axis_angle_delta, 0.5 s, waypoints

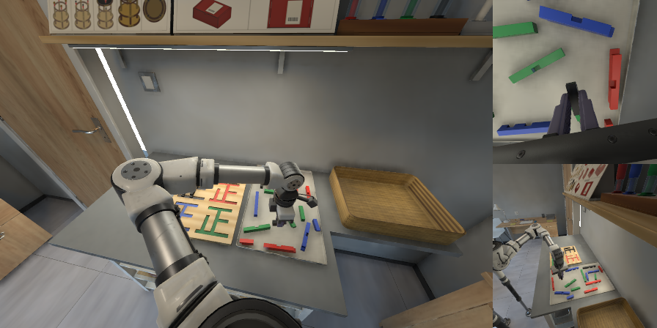R 605 -99 66, 1 0 -100, -100 -6 -1, 13. Base. Head 3 38. Camera 256 4 600, 79 4 -62, 5 -100 0

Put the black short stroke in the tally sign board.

position: 6.3 11.4 0.2; rotation: 0.00 0.00 1.00 55.1; gripper: 0.0
base: 0.0 0.0 0.0
